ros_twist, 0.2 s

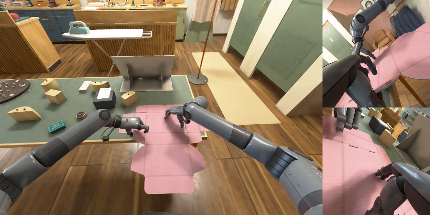R 611 -52 17, 1 3 -100, 59 81 3, 96, tips 17 -11 122, 29 106 123, 6 107 124, -18 107 121. L 510 133 30, 9 -35 -93, -23 91 -36, 25, tips 18 -18 108, 27 -75 109, 6 -44 75, -13 -40 67. Base. Head 3 46. Camera 126 3 626, 70 4 -71, 5 -100 0

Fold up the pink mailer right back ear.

right_twist: {linear: {x: 0.000, y: 0.000, z: 0.000}, angular: {x: 0.00, y: 0.00, z: 0.00}}
right_gripper: {position: 0.096}
right_thumb: {thumb_x: 0.000, thumb_y: 0.000, thumb_z: 0.000}
right_index: {index_x: 0.000, index_y: 0.000, index_z: 0.000}
right_middle: {middle_x: 0.000, middle_y: 0.000, middle_z: 0.000}
right_ring: {ring_x: 0.000, ring_y: 0.000, ring_z: 0.000}
left_twist: {linear: {x: 0.007, y: -0.107, z: 0.083}, angular: {x: -0.11, y: -0.03, z: 0.02}}
left_gripper: {position: 0.025}
left_thumb: {thumb_x: 0.000, thumb_y: 0.000, thumb_z: 0.000}
left_index: {index_x: 0.000, index_y: 0.000, index_z: 0.000}
left_middle: {middle_x: 0.000, middle_y: 0.000, middle_z: 0.000}
left_ring: {ring_x: 0.000, ring_y: 0.000, ring_z: 0.000}
cmd_vel: {linear: {x: 0.000, y: 0.000}, angular: {z: 0.00}}
head: {pan: 0.00, tilt: 0.00}
